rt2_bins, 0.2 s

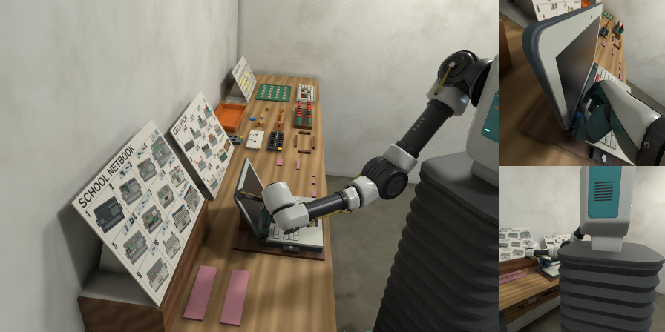R 478 -339 43, 9 -5 -99, -50 -87 0, 19, tips 17 23 105, 17 71 108, 7 43 74, -10 40 66, -22 39 59. Base. Camera 901 504 810, -34 -80 -50, -93 38 3

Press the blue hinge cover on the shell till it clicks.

0 127 128 123 128 128 128 201 128 128 127 128 128 128 128 128 128 128 128 128 128 128 128 128 128 128
